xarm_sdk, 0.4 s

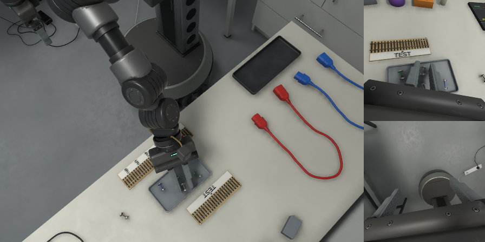R 488 85 106, 0 0 -100, 0 -100 0, 110. L 462 714 34, 25 67 -70, 93 -35 0, 22. Camera 549 836 822, -24 -30 -92, -75 66 -3
right.set_servo_cartesian([487.7, 85.4, 105.7, 180.0, 0.0, 0.0])
right.set_gripper_position(850)
left.set_servo_cartesian([462.4, 713.9, 34.0, -179.6, -45.4, 68.9])
left.set_gripper_position(168)

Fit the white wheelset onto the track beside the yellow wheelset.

left.set_servo_cartesian([463.3, 713.7, 24.9, -179.6, -45.4, 68.9])
left.set_gripper_position(53)
